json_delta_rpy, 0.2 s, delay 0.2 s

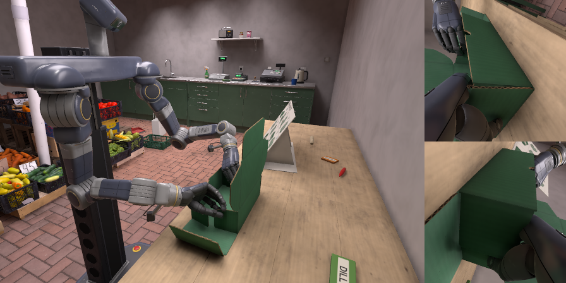R 518 -140 60, 90 -6 -43, 9 100 4, 0, tips 14 42 124, 19 54 126, 3 55 126, -12 43 119, -28 49 110. L 523 106 29, 56 -10 -82, 13 99 -3, 3, tips 11 -38 121, 22 -56 124, 5 -57 124, -12 -58 121, -28 -58 110. Base. Camera 672 -700 503, -29 89 -34, 95 31 1

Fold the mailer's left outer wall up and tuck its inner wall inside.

{"right": {"position": {"x": -1.1, "y": -0.6, "z": -0.5}, "rotation": {"roll": 0.2, "pitch": 3.6, "yaw": -0.1}}, "left": {"position": {"x": -0.8, "y": -0.7, "z": -8.5}, "rotation": {"roll": -0.3, "pitch": -0.3, "yaw": -0.5}, "grip": 0.00}}
